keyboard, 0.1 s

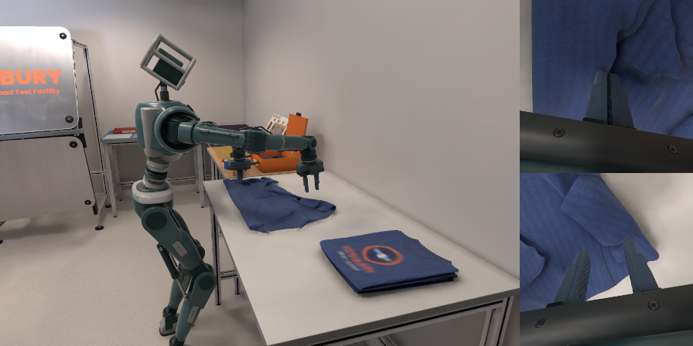R 227 481 1393, 13 99 5, 95 -14 28, 38. L -111 551 1710, 0 100 1, 96 0 29, 2. Base. Camera 581, 0 28 96, 100 1 0

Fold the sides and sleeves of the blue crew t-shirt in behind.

L> d1 r3 s1 x1
